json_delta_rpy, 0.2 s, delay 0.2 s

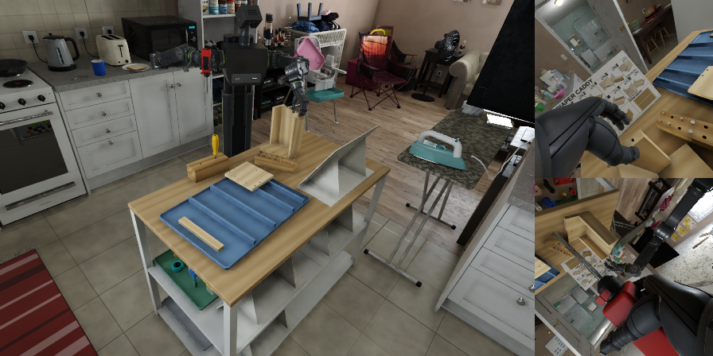R 488 -289 1217, 100 5 -4, -5 99 -10, 31, tips 13 -3 105, 21 44 100, 4 38 100, -12 40 99, -24 48 90. L 726 103 1058, 4 -12 -99, -93 -36 0, 35, tips 12 -16 105, 20 -64 106, 5 -63 106, -8 -34 56, -18 -33 50. Base. Camera 2029 -511 1646, -77 29 -57, 30 95 7

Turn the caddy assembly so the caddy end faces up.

{"right": {"grip": 0.21}, "left": {"position": {"x": 0.0, "y": -0.3, "z": -0.3}, "grip": 0.44}}
